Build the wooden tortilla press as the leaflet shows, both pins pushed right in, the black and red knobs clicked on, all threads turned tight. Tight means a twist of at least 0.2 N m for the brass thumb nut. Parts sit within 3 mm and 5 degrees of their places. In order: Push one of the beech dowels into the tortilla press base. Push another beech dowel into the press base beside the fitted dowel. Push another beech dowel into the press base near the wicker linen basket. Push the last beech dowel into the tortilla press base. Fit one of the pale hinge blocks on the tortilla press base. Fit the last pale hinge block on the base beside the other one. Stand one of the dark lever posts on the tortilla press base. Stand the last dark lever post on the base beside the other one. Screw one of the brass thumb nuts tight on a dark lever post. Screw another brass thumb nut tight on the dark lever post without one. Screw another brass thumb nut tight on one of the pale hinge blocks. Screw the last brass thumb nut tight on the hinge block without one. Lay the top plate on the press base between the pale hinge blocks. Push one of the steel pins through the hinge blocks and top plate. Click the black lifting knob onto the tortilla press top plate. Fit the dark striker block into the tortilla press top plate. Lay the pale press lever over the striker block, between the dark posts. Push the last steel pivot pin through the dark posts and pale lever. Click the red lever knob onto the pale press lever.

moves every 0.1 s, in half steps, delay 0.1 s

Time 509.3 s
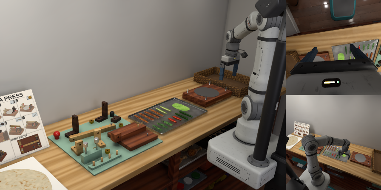C523 R626654674500600499423500436110e637556591

hold
B500500497
B499500489
B498500476
R502500500 B496500462
B495500447
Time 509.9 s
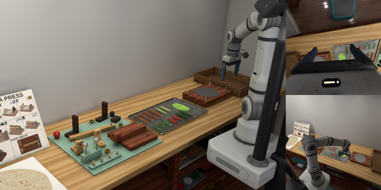C523 R629654674500600500422500438110e638556590

R502500500 B495500434
B495500421
B493500411
B492500402
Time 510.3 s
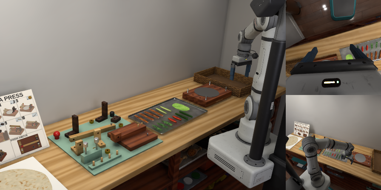C523 R645654674500600499414500449110e641556590

R502498498 B492499396
B493499391
R502502502500502500500 B492500387
B492500387
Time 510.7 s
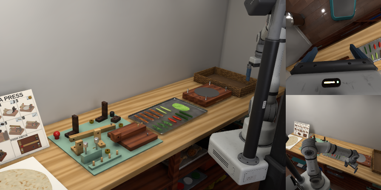C523 R669654669500600499405499469110e647556588

B493498390
B493499394
B492501401
B494498411
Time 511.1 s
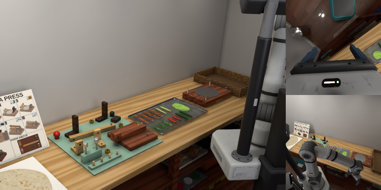C523 R692654659499600499400499493110e652556585

B495497421
R504504506 B494500432
B496499444
R496498500500498500500 B498497460
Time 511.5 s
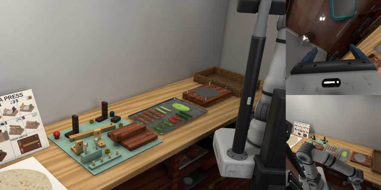C523 R705654649500600500400500509110e655556582

B499498474
hold
R494498498
hold
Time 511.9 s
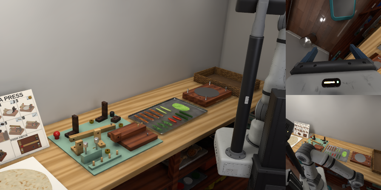C523 R710654646499600500401500513110e656556582

hold
hold
hold
hold
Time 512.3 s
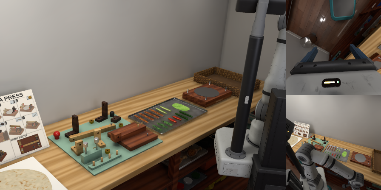C523 R710654646499600500401499513110e656556582

hold
hold
B500500500
B501500505
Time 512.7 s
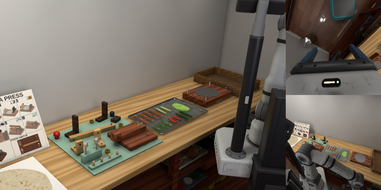C523 R710654646499600500401499513110e656556582

B503500514
B505500527
B508500544
R498500502 B511501559
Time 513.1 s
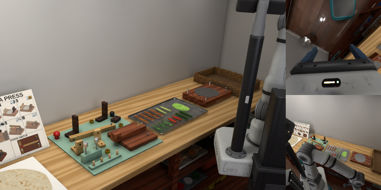C523 R709654649499600500401499511110e656556583

B513501573
R498500502 B515501586
B518502597
R498500500 B520503608
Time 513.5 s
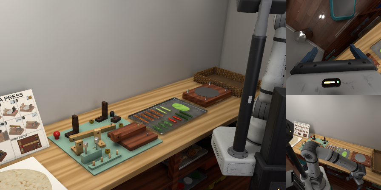C523 R697654662499600500400499498110e654556589

B520503615
R500500500500498500500 B520503621
B523507621
B523507617
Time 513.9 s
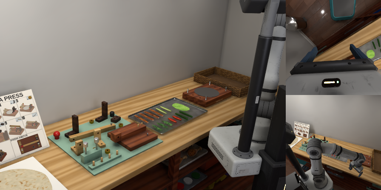C523 R673654678499600500404499473110e649556597

B519502609
B519506603
B521511587
B516506573
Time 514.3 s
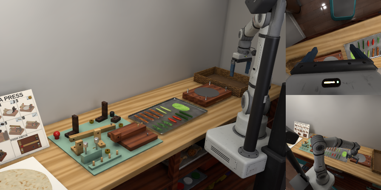C523 R641654689499600499415499448110e640556605

B513505568
R516498499 B513510552
B510509541
R500500500500502500500 B506507532
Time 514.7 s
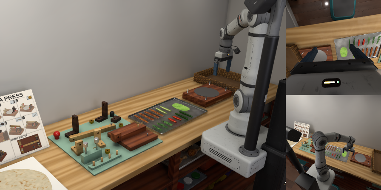C523 R618654693500600499425500434110e633556609

B504509521
B501510511
R494502500
hold
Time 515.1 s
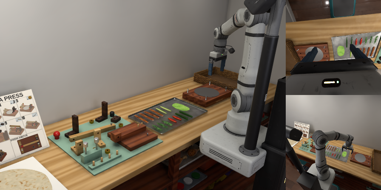C523 R614654693500600499427500431110e631556611

hold
hold
hold
hold
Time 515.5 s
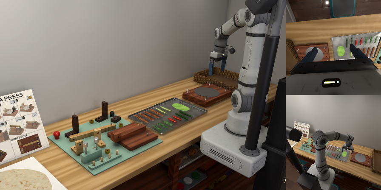C523 R614654693500600499427499431110e631556611

hold
hold
hold
R496494494 B500500500
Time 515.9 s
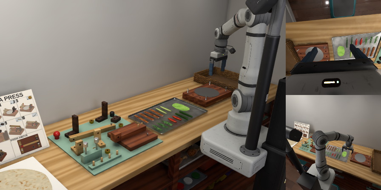C523 R615654693500600499427499431110e631556611

R485492487500500500460
R464500468500498500460
R443512449500498500460
R424522434500496500460
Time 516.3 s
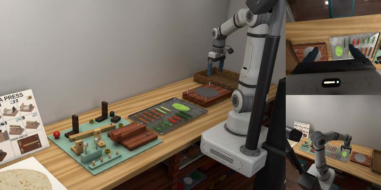C523 R609654688500600499428500431099e631556608

R414530424500496500460
R410534423500496502460
R412534421500496502460
R412536421498496502462
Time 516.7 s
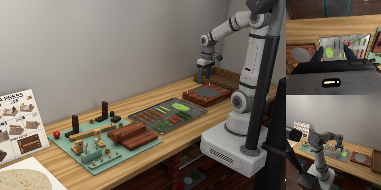C523 R591661672500600500430500429063e633556603

R410536421498496502500
R408536421
R410534419498496502500
R410534419
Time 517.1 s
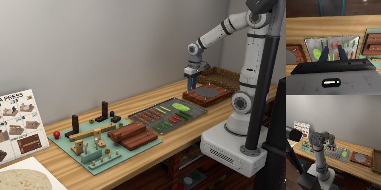C523 R572668655500600500432500427030e631556605

R410536421500496502500
R408536421500496502500
R408534421498496502500
R410534421498496500500
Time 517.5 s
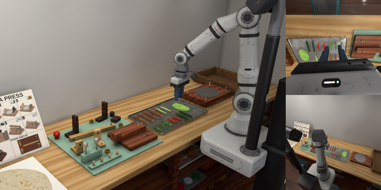C523 R553676637500600501434501425030e620557610

R410536421498496502500
R408536421498496502500
R408534421498496502500
R408536421498496502500
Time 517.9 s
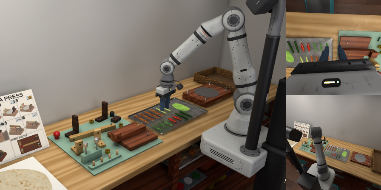C523 R534683620500600500436500423030e603560610

R410536419500496500500
R410536419500496500500
R410536421498496502500
R410536423498496502500
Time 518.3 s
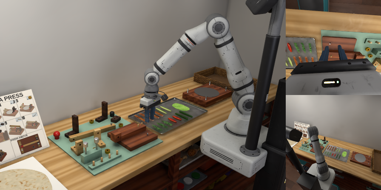C523 R515691603501600501439501421030e585568605

R408534421
R408536421500496500500
R410536421
R412534424498496502500
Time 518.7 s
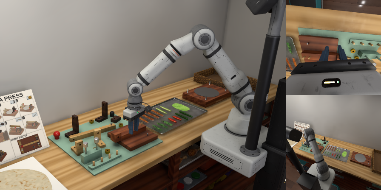C523 R495699586501600501441501419030e568579596

R418532428498496502500
R437530445
R458524464
R479514485
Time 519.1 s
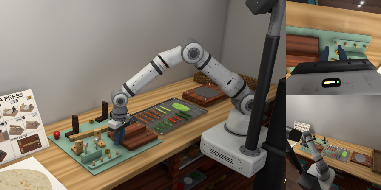C523 R480705572501600500442501418030e556593589

R494506496
R498502500
R500502500500498500500
hold
